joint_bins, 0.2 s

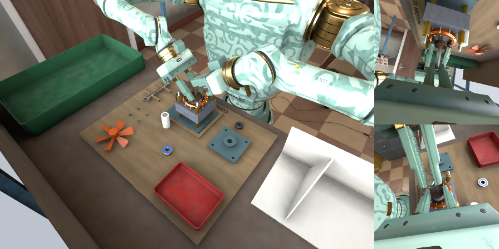R joints 106 42 -97 130 -101 48 -17, 396 -1 934, 0 70 -72, 100 0 0, 31. L joints 102 51 -88 132 111 -43 -2, 396 12 988, 1 -82 -57, 100 1 1, 11. Torso joints 224. Base. Camera 777 320 1375, -47 -44 -76, -66 75 -3

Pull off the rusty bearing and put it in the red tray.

130 128 125 139 90 128 181 0 128 128 128 128 128 128 128 1 128 128 128 128
